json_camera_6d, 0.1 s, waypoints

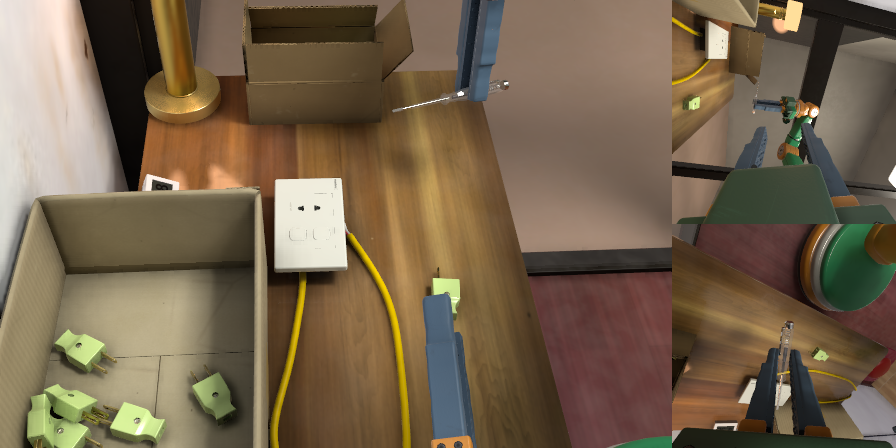R 133 -136 807, -5 89 45, 44 43 -79, 12. L 71 72 541, -1 -79 62, -26 -59 -76, 39. Camera 642, 1 -66 -75
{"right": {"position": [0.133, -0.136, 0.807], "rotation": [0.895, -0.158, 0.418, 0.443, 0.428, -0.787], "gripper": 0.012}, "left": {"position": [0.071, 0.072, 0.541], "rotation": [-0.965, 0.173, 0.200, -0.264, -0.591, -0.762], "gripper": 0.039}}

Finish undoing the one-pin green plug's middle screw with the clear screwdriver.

{"right": {"position": [0.136, -0.151, 0.824], "rotation": [0.730, -0.366, 0.578, 0.681, 0.457, -0.572], "gripper": 0.000}, "left": {"position": [0.066, 0.071, 0.513], "rotation": [-0.996, -0.019, 0.087, -0.063, -0.530, -0.845], "gripper": 0.039}}
